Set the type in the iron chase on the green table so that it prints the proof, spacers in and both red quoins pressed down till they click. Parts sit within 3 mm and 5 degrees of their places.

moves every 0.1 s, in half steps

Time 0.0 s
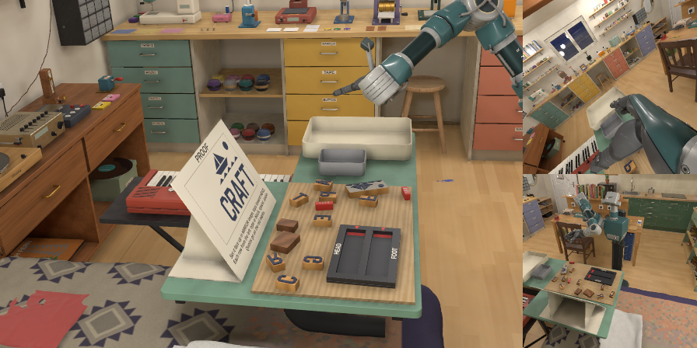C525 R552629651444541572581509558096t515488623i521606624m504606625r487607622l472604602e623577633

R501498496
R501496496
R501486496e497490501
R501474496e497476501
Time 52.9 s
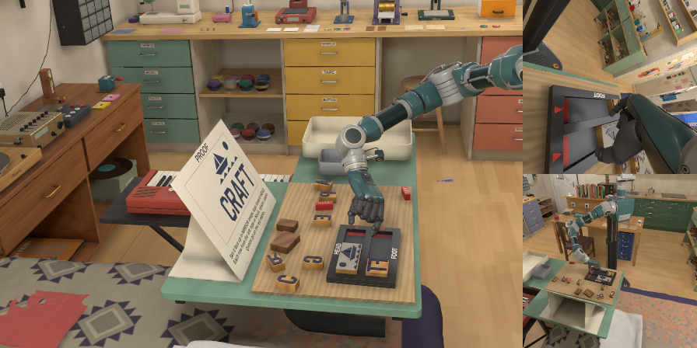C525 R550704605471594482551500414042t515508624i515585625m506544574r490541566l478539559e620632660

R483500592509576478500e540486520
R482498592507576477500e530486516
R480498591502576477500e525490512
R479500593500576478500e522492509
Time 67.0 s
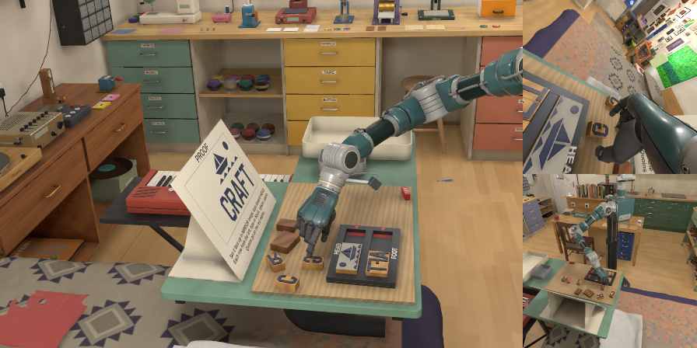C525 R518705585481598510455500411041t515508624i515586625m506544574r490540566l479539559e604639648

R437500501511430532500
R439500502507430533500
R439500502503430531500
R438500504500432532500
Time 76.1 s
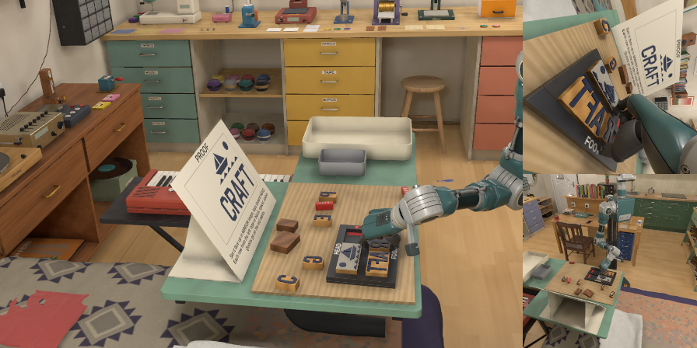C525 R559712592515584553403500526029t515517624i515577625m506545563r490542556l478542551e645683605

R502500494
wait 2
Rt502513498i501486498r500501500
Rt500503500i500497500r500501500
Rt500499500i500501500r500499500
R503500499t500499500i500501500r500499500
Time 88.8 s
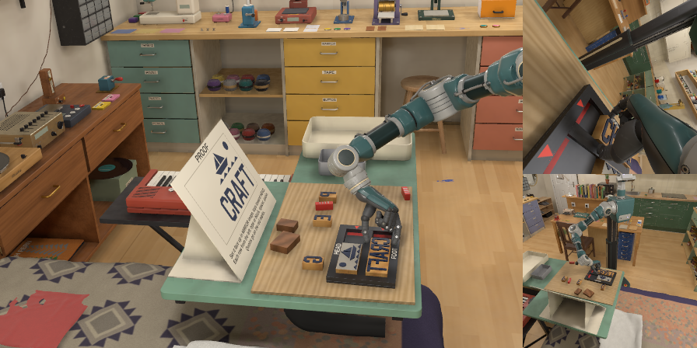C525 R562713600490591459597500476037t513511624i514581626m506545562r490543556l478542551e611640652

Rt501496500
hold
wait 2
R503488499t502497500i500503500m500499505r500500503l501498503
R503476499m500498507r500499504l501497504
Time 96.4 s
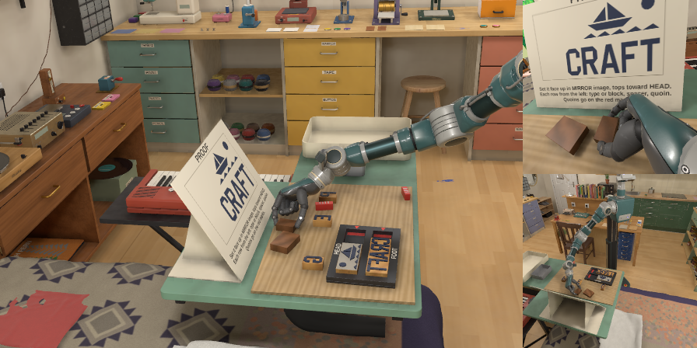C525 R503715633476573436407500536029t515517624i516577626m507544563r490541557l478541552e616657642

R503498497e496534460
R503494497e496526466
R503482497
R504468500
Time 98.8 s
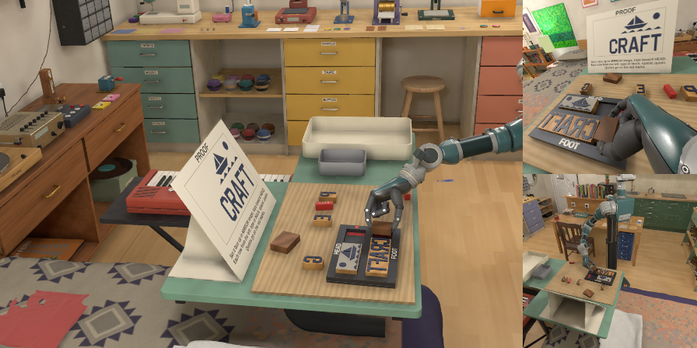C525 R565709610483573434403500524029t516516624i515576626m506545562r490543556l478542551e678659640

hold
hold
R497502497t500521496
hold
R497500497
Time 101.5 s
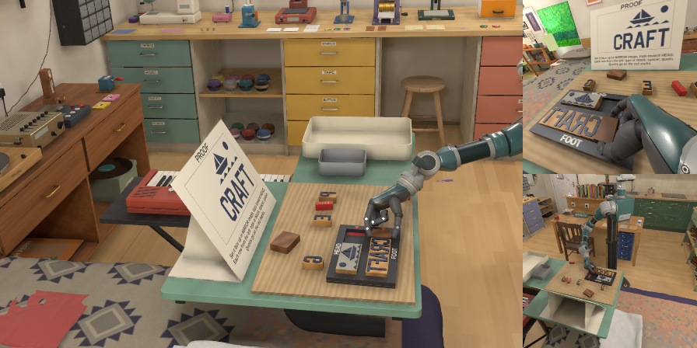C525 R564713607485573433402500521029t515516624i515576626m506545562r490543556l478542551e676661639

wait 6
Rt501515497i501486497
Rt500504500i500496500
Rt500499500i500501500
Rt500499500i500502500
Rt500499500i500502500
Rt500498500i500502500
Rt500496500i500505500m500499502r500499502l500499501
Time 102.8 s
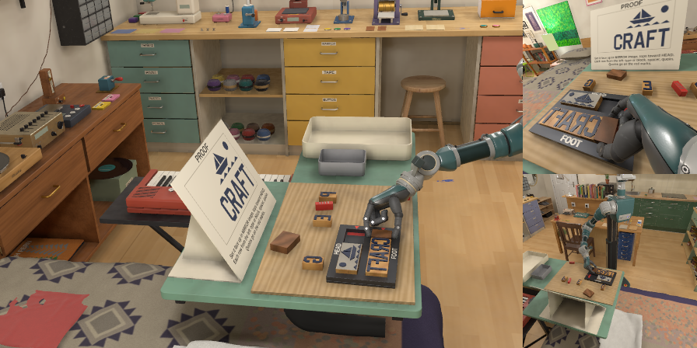C525 R564713607485573433402500521033t515513625i515579626m506545562r490543556l478542551e676661639

Rt500496500i500505500m500499507r500498504l500499502
Ri500505500m500499508r500497505l501498505
Rt500499500m500499507r500499506l501499503
Rt500501500m500500505l501498504
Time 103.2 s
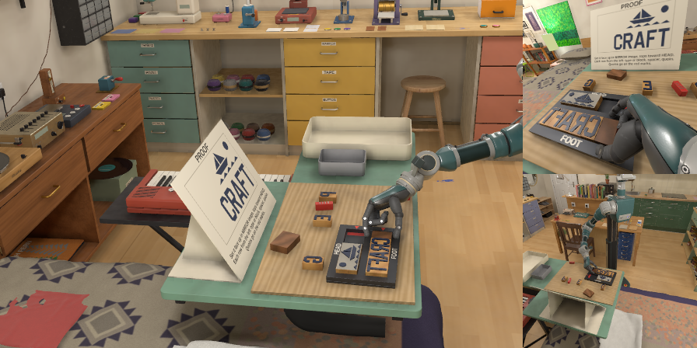C525 R564713607485573433402500521039t515510625i515584626m506544571r490540562l478540555e676661639

Rt500504500i500498500r500500504l501499504
Rt500511499i500490499m499500500r500500501l500500502
Rt501518498i501482498m500500497r500500497l500501498
Rt501517497i501483497r500500497
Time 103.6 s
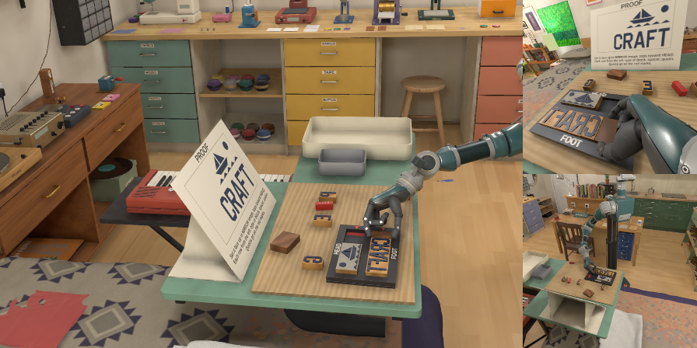C525 R564713607485573433402500521029t515516624i515577625m506544572r490540564l478540557e676661639

R501498498t500509499i500493499r500500499l501500499
R501492498t500501500i500499500m500500501r500500502l500500501
R499484497t499498500i500502500m500500502l500500502
R493470497t499496500i500503500
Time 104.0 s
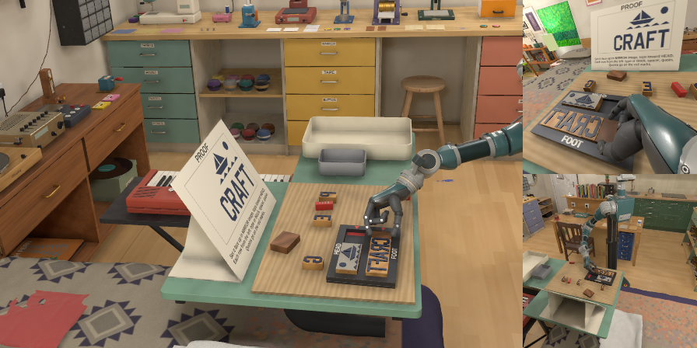C525 R564712607485573433402500521027t516517624i515576625m506544571r490540564l478540557e676661640

R479462498503502499500t500493500i500507500m500500502r500500501
R453468499505506498500t500493500i500507500r500500501l500500501
R425482499507510498500r500500502
R401492500510512497500m500500501l500500501
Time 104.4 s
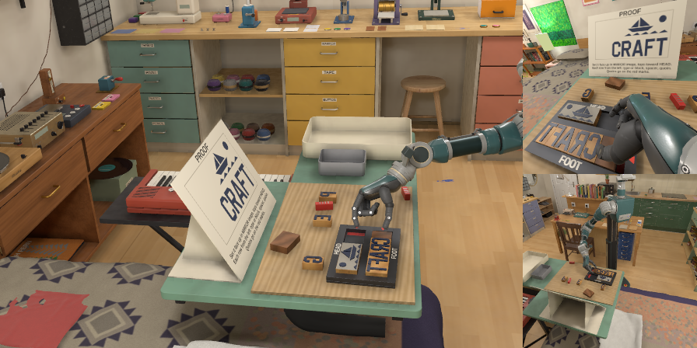C525 R554705607483575436403500526039t515510624i515584625m506544573r490540565l478540558e669663641

R390498500510514495500
R387498499510516495500t500499500
R389500500512516496500l501499501
R390498500512516496500
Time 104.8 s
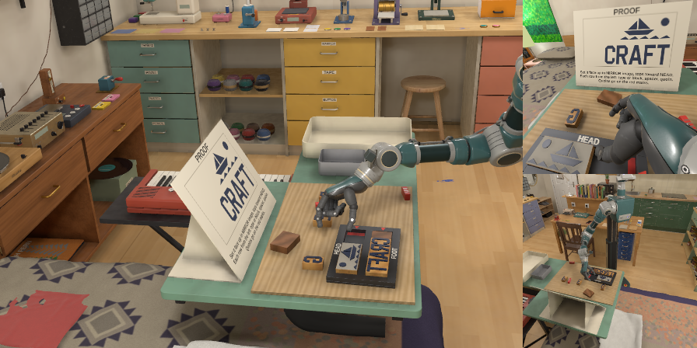C525 R530705609479580444407501536041t515508624i515585625m506544574r490540566l478539559e647670636

R390498502510516495500
R394498502510516495500
R403502501510514497500
R430508498507510498500
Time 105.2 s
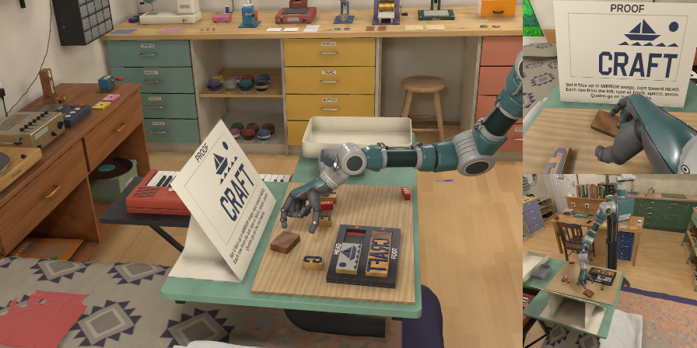C525 R507705610475584452411501547041t515508624i515585625m506544574r490540566l479539560e625671628

R458516499505506498500
R483520500504504500500
R498518499
hold
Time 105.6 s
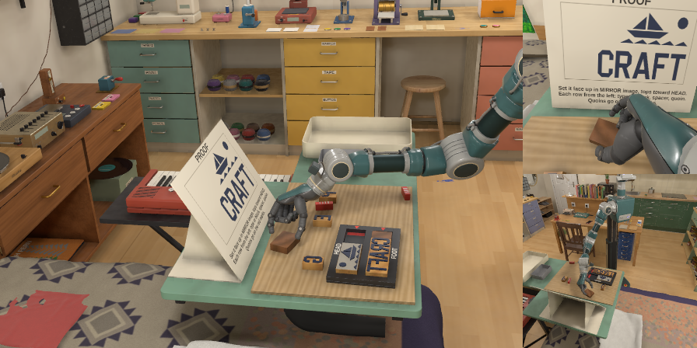C525 R501709611475586455413500549041t515508624i515585625m506544574r490540566l479539560e619670625

hold
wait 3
R504498500
R506498500
hold
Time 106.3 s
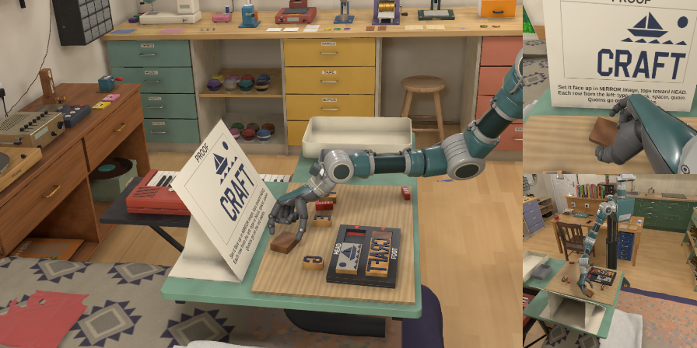C525 R501710611475586455413500550041t515508624i515585625m506544574r490540566l479539560e619671625

hold
hold
R501496503
R502494507
R501496509
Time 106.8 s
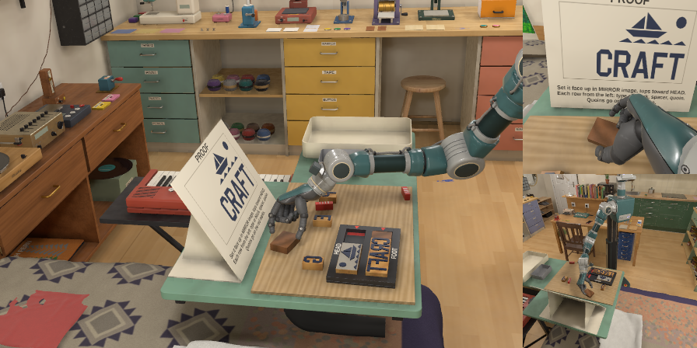C525 R501709612475586455413500549041t515508624i515585625m506544574r490540566l479539560e619670625

R503502510
R500510504
R500516500
R501518496
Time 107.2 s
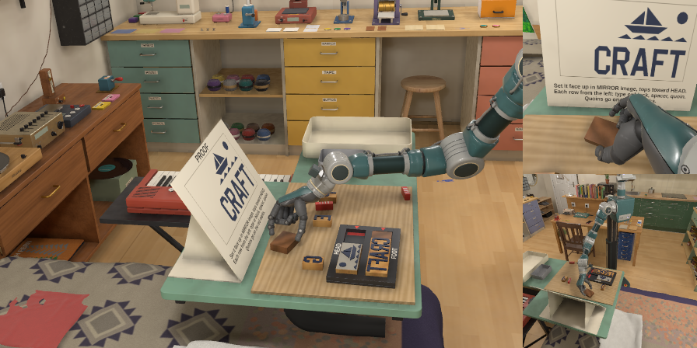C525 R501712613475586455413500549041t515508624i515585625m506544574r490540566l479539560e619670625

R501518496
R503514497
R503508499
R503504499
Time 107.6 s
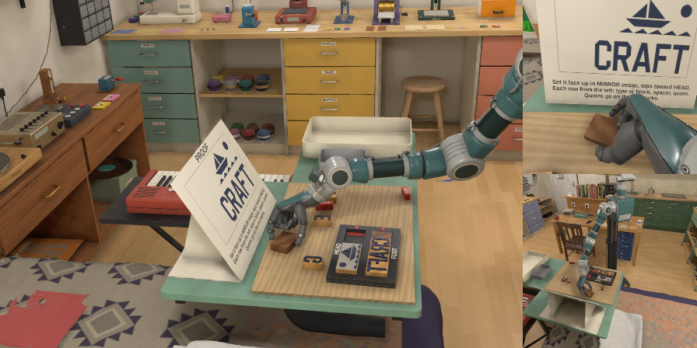C525 R501715612475586455413500549041t515508624i515585625m506544574r490540566l479539560e619671624

hold
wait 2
Rt500506500i500493500
Rt500512500i500489500
Rt500507500i500494500r500500499l500500499
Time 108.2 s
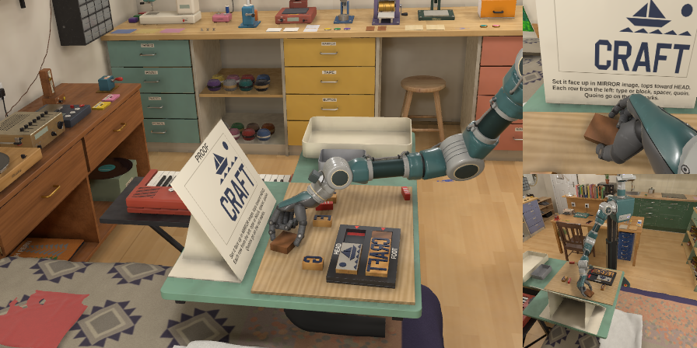C525 R501715612475586455413500549032t515514624i515578625m506544574r490540566l479539560e619671624

Rt501514499i501487499m500500497r500500497l500500498
Rt501522496i502478496l501500497
Rt502524495i503476495m500500497r500500497
Rt502527494i503474494m500500497r500500497l501501497
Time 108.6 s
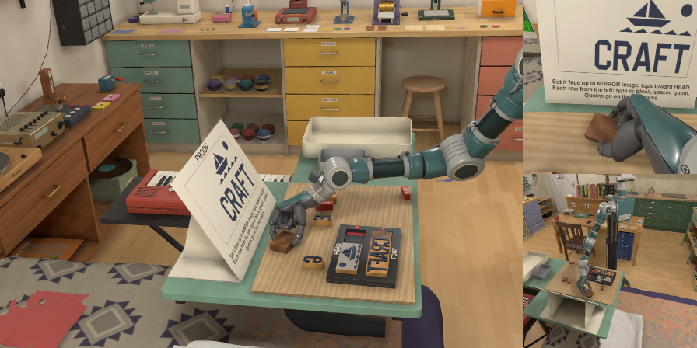C525 R501715612475586455413500549028t515516624i515576625m506544571r490540563l479539557e619671624

Ri503473493m500500497r500500497
Rm500500497r500500497l500500498
Rm500500497r500500497l500500498
hold
R503492499m500500497r500501498l500501498
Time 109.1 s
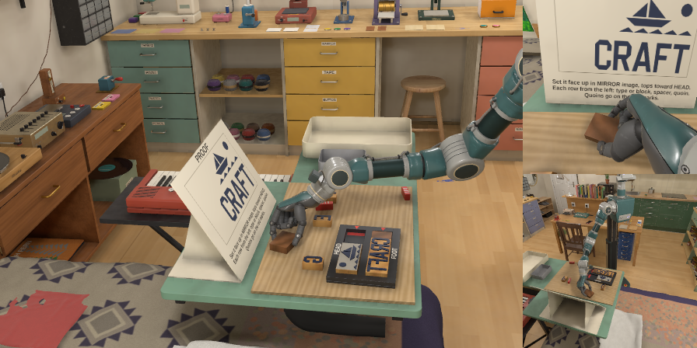C525 R501715612475586455413500549028t515517624i516576625m506544566r490540559l479540553e619671624

R503484499
R504470500
R509458499m500501498r499501498l500501499
R524454499500496500500
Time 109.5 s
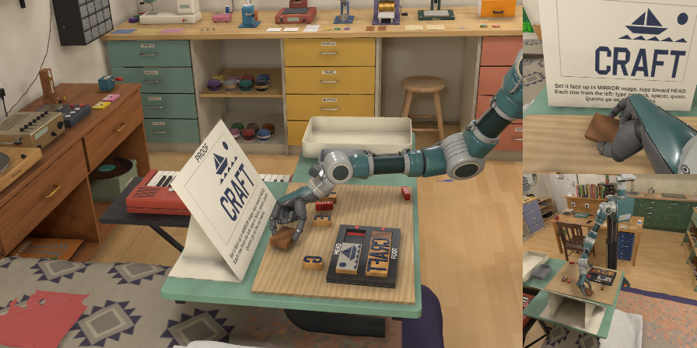C525 R501710612475586455413500550028t515517624i515576625m506544564r490541557l479541552e619670625

R550460498500490500500
R578472498500486500500r500502499
R598484497499482502500
R610494493499480502500
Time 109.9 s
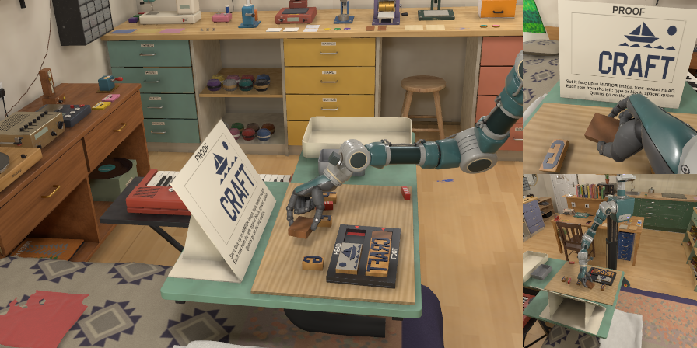C525 R516704611479586454409500541029t515517624i515576625m506545563r490543556l478541551e632670633

R614498493500478500500
R610500493498480499500
R601500494498480499500
R582508493500484500500
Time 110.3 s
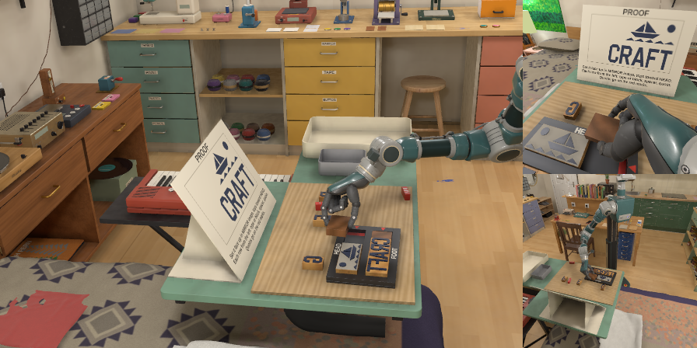C525 R539704610486586451404500527029t515517624i515576625m506545563r490543556l478541551e652666640

R556520494500490500500
R529526496498494499500
R511526498
R503518497
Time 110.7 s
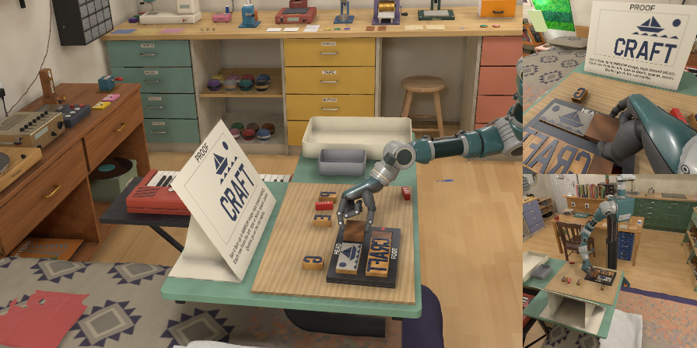C525 R547709609489586450402500522029t515517624i515576625m506545563r490543556l478541551e659665641

hold
R501500498
hold
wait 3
R499500497
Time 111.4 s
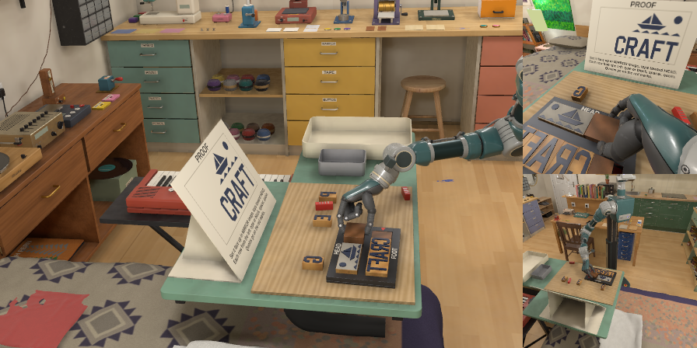C525 R547710609489586450402500522029t515517624i515576625m506545563r490543556l478541551e659665641

hold
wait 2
R500498500
R500498500502502501500t503527494
R498500499
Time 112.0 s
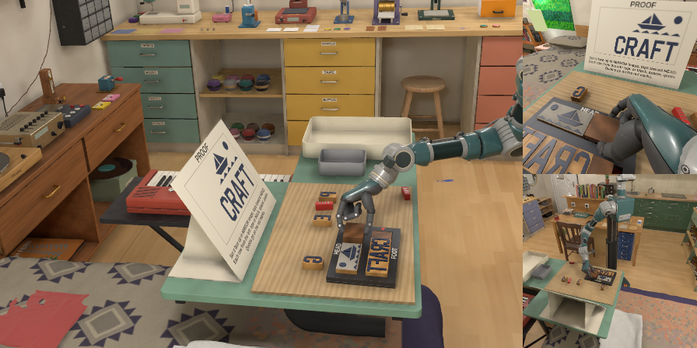C525 R546710609489586450403500522029t515517624i515576625m506545563r490543556l478541551e658665640

R500504496
R501506496
R501508496
R501506496
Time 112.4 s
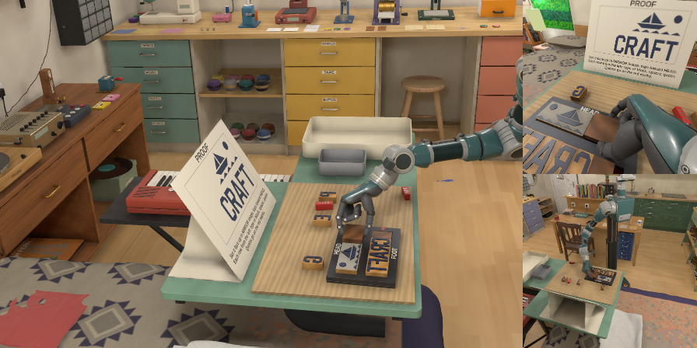C525 R546711609488586450403500523029t515516624i515576625m506545563r490543556l478541551e658666640

R499502491
R500502489
R499504491
hold
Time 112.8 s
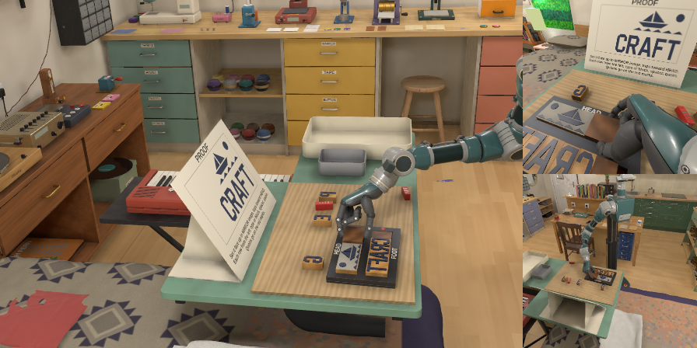C525 R546712607488586450403500523029t515516624i515576625m506545563r490543556l478541551e658667639

Ri503474494
hold
hold
Rt501514498i500487498
Rt499500500i499500500
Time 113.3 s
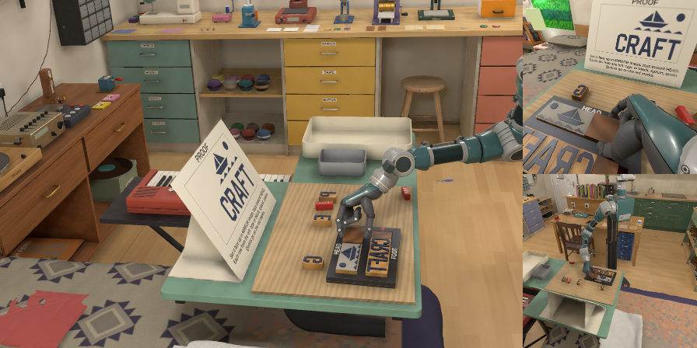C525 R546713607488586450403500523029t515516625i515577626m506545563r490543556l478541551e658667639

Rt500499500i500501500
R501500498t500499500i501501500
Rt501499500i501501500
Rt500498500i500502500
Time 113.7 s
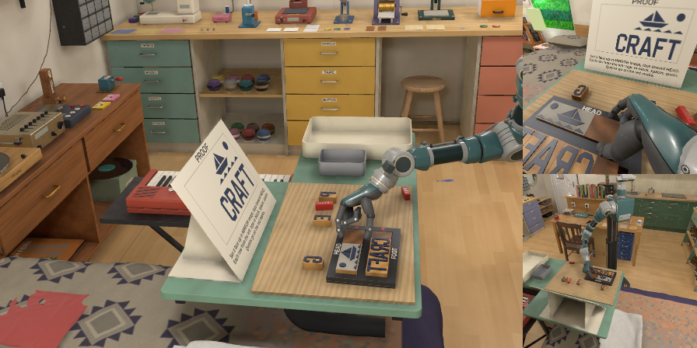C525 R545713607488586450403500523033t515514625i516579626m506545563r490543556l478541551e658667639

Rt500496500i500504500m500499504r500498504l500500502
Rt500497500m500498507l500499503
Rt500499500m500498507r500498507l501498506
Ri499501500m500500506
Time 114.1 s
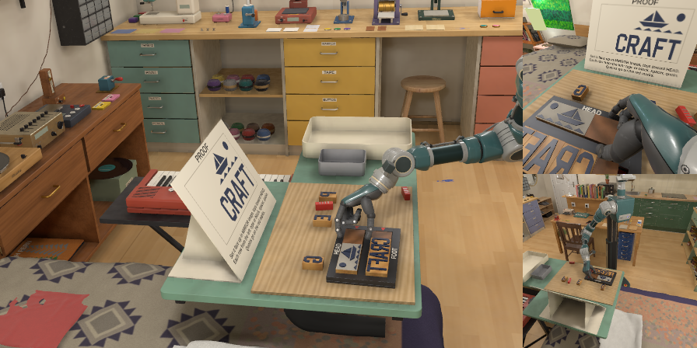C525 R545713607488586450403500523036t515511625i516582626m506542570r490541562l479540556e658667639

Rm500501505r500500503l500500503
Rr500500502l500500502
Rr500500502
hold
Rr500500501l500500501
R501494498t500497500i500503500
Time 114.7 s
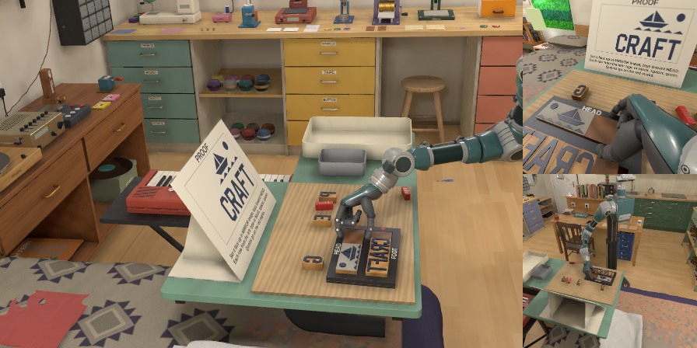C525 R545713607488586450403500523037t515511625i515583626m506544574r490541565l478539559e658667639

R501484498
R501472503
R498462512500498500500
R491466535500496500500
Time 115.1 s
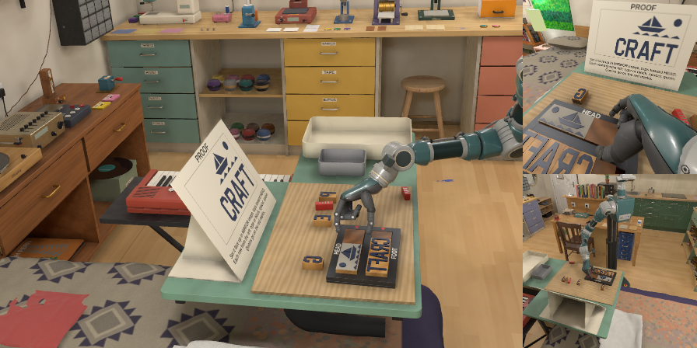C525 R545707608488586450403500523041t515508625i515585626m506544574r490541566l478539559e657665641

R481478566500492500500
R471488592500488500500
R467494607500486500500
R465498611499486502500
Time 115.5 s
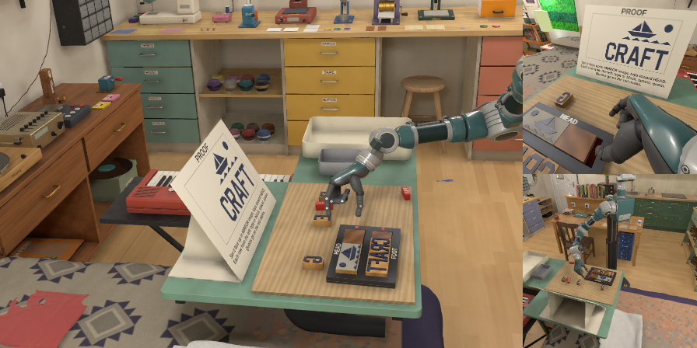C525 R540704626493586449401501514041t515508625i515585626m506544574r490541566l478539559e651656651

R468500610499486502500
R467500607499486502500
R466500603502486501500
R472504588502488501500
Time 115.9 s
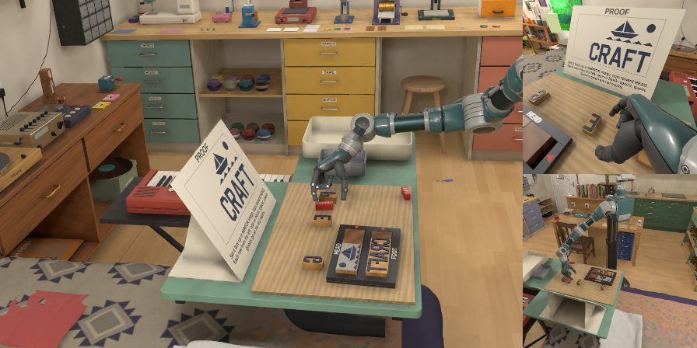C525 R533705649498585448400500504041t515508625i515585626m506544574r490541566l478539559e637652653

R480512563502492501500
R491520535502494501500
R498520512
R502516501
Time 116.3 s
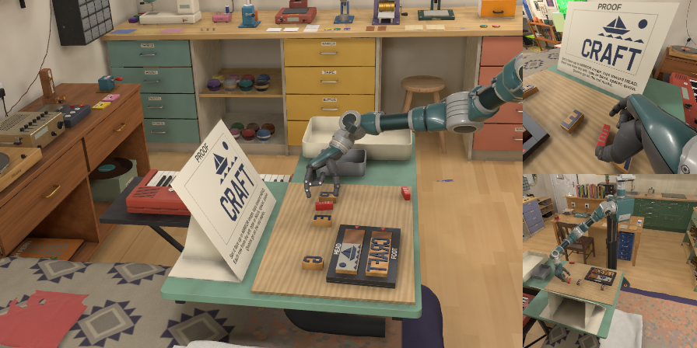C525 R530708659500586448400500499041t515508625i515585626m506544574r490541566l478539559e627651651

R503506497
hold
hold
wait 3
R503498497
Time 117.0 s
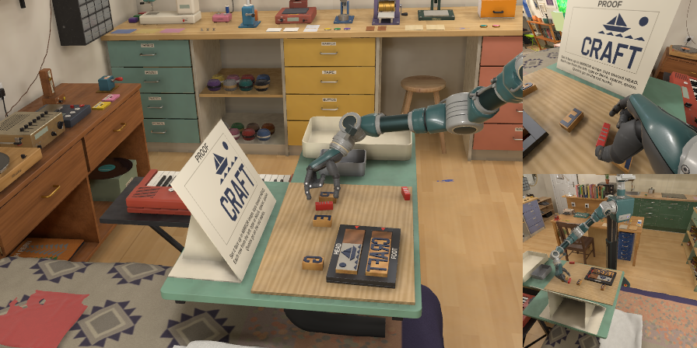C525 R530709659500586449400500499041t515508625i515585626m506544574r490541566l478539559e627651651

hold
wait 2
R505500498
R505504498
R504512495
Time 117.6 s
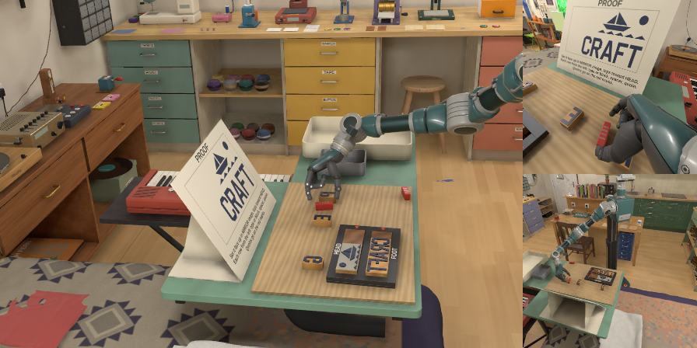C525 R530710659500586449400500499041t515508625i515585626m506544574r490541566l478539559e628652651

R503518493
R503522493
R503518493
R502514494
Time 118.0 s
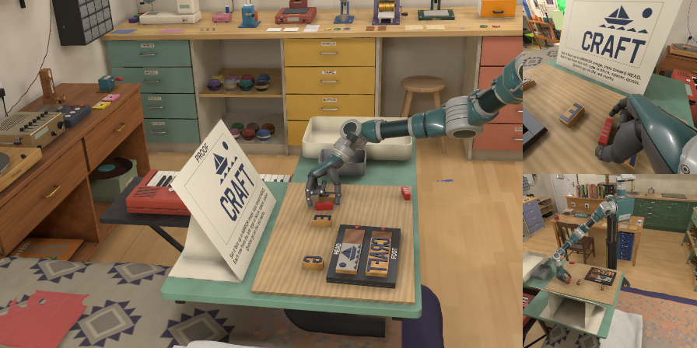C525 R531714658500586449400500499041t515508625i515585626m506544574r490541566l478539559e626653649

R503508497
hold
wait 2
Rt500505500i500496500
Rt500511500i500490500
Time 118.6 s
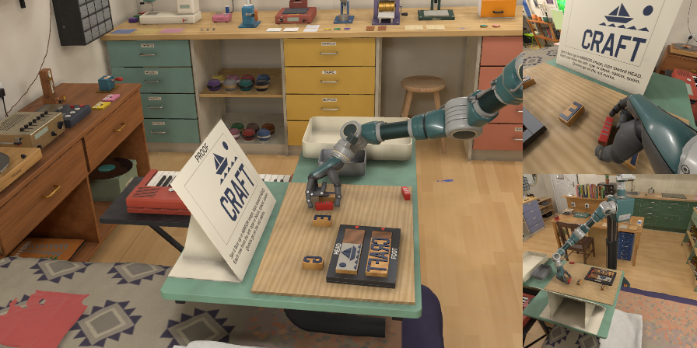C525 R531715658500586449400500499040t515509625i515584626m506544574r490541566l478539559e626654649

Rt500511500i500489500
Rt500503499i500497499
Rt500510498i501490498m500500498r500500498l501500498
Rt501518497i502483497m500500497r500500497
Rt502519497i502482497m500500497r500500497l501500497
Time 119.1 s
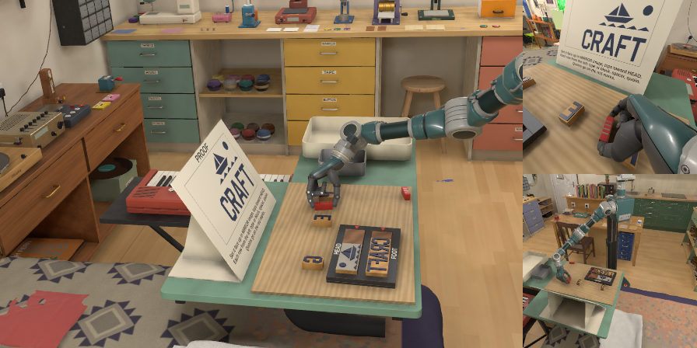C525 R531715658500586449400500499029t515517624i515577625m506544572r490541564l479539558e626654649

Rt502521496i502480496m500500497r500500497
Ri502479496m500500497r500500497l500500498
Rm500500497r500500497l500500498
Rm500500497r500500497l500501498
